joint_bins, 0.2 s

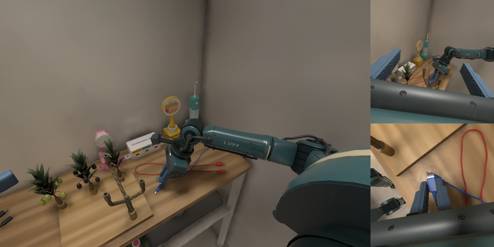R joints 38 50 -50 102 -107 67 -29, 465 -189 73, 17 43 -89, 92 -39 -1, 15. L joints 18 28 2 137 -96 65 -20, 396 98 392, 43 -90 -7, -90 -43 -4, 110. Torso joints 492. Base. Head -32 37. Camera 103 -47 585, 68 -43 -60, -53 -85 0

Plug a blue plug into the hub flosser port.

128 123 130 132 101 126 184 0 128 128 128 128 128 128 128 255 128 128 128 128 128 128
